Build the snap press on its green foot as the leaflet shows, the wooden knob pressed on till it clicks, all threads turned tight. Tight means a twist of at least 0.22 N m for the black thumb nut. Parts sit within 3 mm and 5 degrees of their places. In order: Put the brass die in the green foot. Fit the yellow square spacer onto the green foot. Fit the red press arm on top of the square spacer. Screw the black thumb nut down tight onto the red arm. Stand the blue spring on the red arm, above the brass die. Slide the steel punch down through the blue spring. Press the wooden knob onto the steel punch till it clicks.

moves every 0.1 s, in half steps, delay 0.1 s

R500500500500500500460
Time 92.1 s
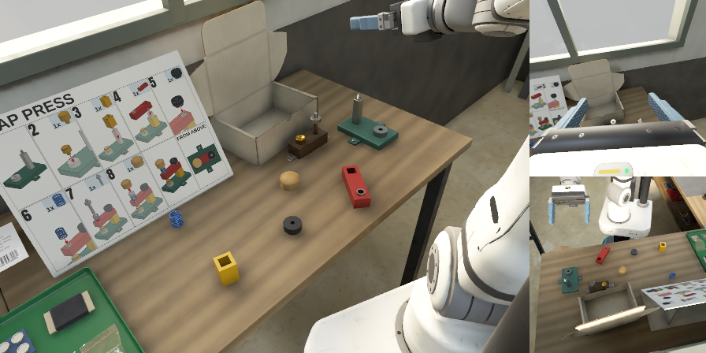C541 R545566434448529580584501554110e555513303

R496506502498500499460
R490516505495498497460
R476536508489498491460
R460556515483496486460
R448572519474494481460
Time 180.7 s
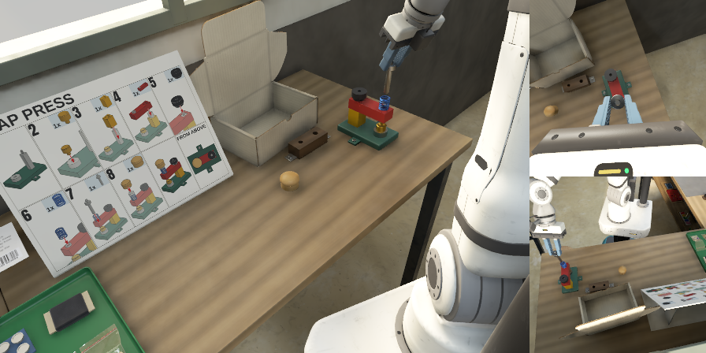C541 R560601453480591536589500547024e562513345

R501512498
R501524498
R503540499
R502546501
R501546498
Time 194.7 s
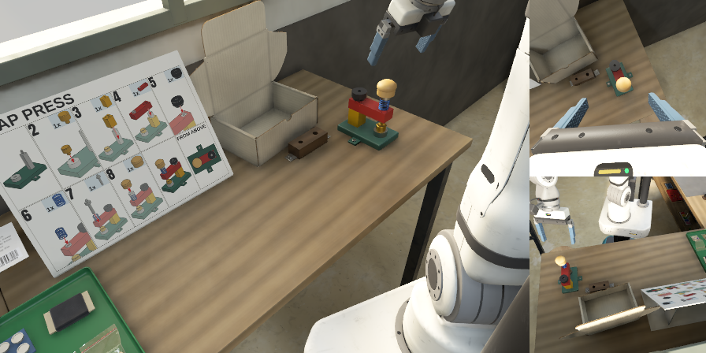C541 R560590443484592535591500541110e561511333

hold
hold
hold
hold
hold
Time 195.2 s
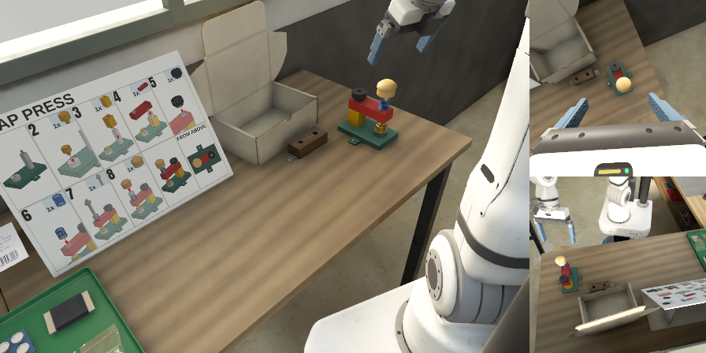C541 R560590443484593535591500541110e561511333

hold
hold
hold
hold
hold
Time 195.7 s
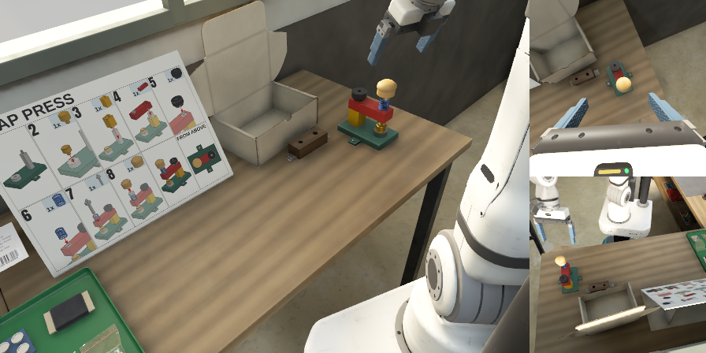C541 R560590443484593535591500541110e561511333

done
